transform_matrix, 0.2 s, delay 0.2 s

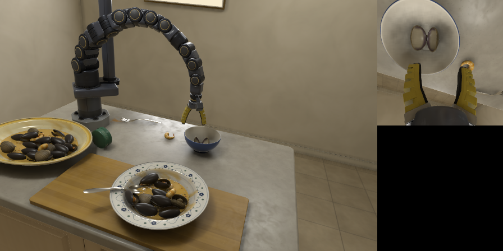R 321 357 114, 0 1 -100, -43 -90 -1, 58. Camera 1132 -99 558, -79 42 -45, 43 90 8
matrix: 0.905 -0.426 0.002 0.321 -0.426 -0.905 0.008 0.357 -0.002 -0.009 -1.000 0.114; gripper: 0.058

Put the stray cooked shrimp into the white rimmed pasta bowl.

matrix: 0.903 -0.429 0.001 0.250 -0.429 -0.903 0.006 0.306 -0.002 -0.006 -1.000 0.089; gripper: 0.052
